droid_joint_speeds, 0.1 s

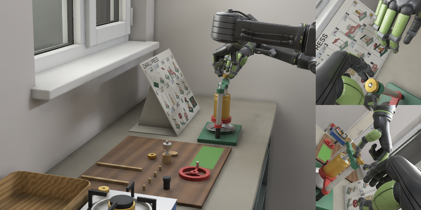R joints 53 30 -32 63 115 -84 -85, 553 -134 207, 11 59 -80, -15 80 58, 30, tips 15 25 124, 21 69 125, 4 70 125, -12 70 122, -28 72 109. L joints 95 17 -95 98 58 -74 75, 522 -25 220, 1 0 -100, -98 19 -1, 31, tips 15 -24 124, 24 -70 125, 6 -70 125, -10 -40 66, -21 -40 59. Torso joints 410. Base. Camera -393 1657 588, 57 -78 -25, -80 -60 2

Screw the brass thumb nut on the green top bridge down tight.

[0.00, 0.00, 0.00, 0.00, 0.00, 0.00, 0.00, 0.68, 0.000, 0.000, 0.000, 0.000, 0.000, 0.000, 0.000, 0.000, 0.000, 0.000, 0.000, 0.000, 0.000, 0.000, 0.000, -0.09, -0.71, 0.12, -0.68, 0.15, -1.41, 1.68, 0.68, 0.000, 0.000, 0.000, 0.000, 0.000, 0.000, 0.000, 0.000, 0.000, 0.000, 0.000, 0.000, 0.000, 0.000, 0.000, 0.000, 0.000, 0.000, 0.00]
